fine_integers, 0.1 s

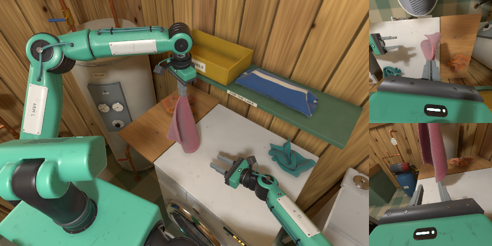R 464 -220 150, 27 94 -21, 96 -28 -1, 39. L 548 -38 390, 0 1 -100, 52 85 1, 2. Base. Camera 11 -306 899, 59 29 -75, 41 -91 -3
46426,-21985,15016,-15963,-11881,-12795,3932,54774,-3792,38996,8530,30214,122,215,0,0,0

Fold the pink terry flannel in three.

46226,-20398,15198,-15886,-11825,-12858,3932,54781,-3783,39005,8494,30225,119,60,-1,-1,-3
